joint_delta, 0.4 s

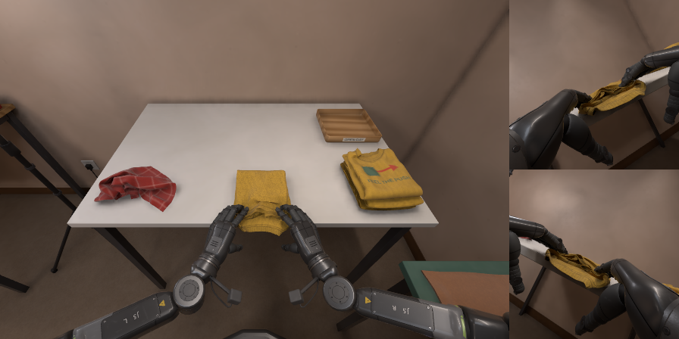R joints 28 47 -79 109 -71 -46 126, 433 -83 759, 64 43 -63, 66 12 74, 96, tips 15 -13 123, 21 104 125, 4 106 125, -13 107 121, -28 105 102. L joints 16 36 -63 108 -69 -37 112, 433 37 758, 64 -43 -64, -66 12 -74, 96, tips 15 12 123, 21 -106 124, 4 -106 126, -13 -107 121, -28 -104 102. Torso joints 258. Base. Head 0 42. Camera 109 0 1348, 70 0 -72, 0 -100 0

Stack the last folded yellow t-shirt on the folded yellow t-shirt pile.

R471475488438336443600500t500500500i500502499m501499500r500500500l500500500 L477481487437276464663500t500500500i500500500m500502501r500500500 B500500500 E499500
